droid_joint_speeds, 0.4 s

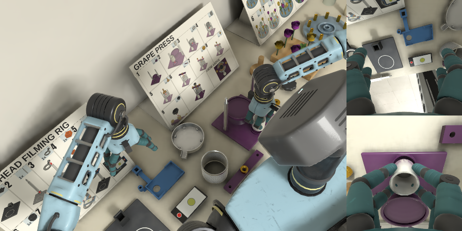R joints 107 56 -122 128 -94 70 145, 367 -192 69, 0 0 -100, -26 97 0, 21, tips 19 -18 130, 19 19 130, -19 19 130, -19 -19 130. L joints 118 66 -100 118 -73 98 -38, 401 255 253, 0 0 -100, 0 -100 0, 112, tips 19 66 131, 19 -66 131, -19 -66 131, -19 66 131. Torso joints 654. Base. Camera -52 271 1014, 53 -20 -82, -51 -85 -13

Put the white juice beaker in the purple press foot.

[-0.06, -0.02, -0.02, -0.02, -0.06, -0.04, 0.02, 0.94, 0.000, 0.000, 0.000, 0.000, 0.000, 0.000, 0.000, 0.000, 0.000, 0.000, 0.000, 0.000, 0.00, 0.00, 0.00, 0.00, 0.00, 0.00, 0.00, 0.00, 0.000, 0.000, 0.000, 0.000, 0.000, 0.000, 0.000, 0.000, 0.000, 0.000, 0.000, 0.000, 0.000, 0.000, 0.000, 0.000]
